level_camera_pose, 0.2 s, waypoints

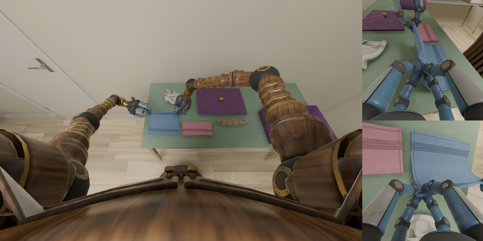R -21 869 532, -33 92 -21, -72 -10 69, 5, tips 0 -13 176, 11 -3 174, -2 11 175, -12 2 175. L -267 873 533, 91 36 -20, 13 -71 -69, 3, tips 0 11 176, 13 0 177, 5 -11 176, -11 2 176. Base. Head 0 62. Camera 1786, 0 89 46, 100 0 0
R495717383467592479428490569005t500500500i500500500m500500500r500500500 L433718383591536480513429431003t500500500i500500500m500500500r500500500 B500500500 E500500

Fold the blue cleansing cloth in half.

R495719385467592479428490569000t500513491i481503487m502479486r522498486 L433720386591537480513429431000t500488491i476499484m495522485r522498485 E501500
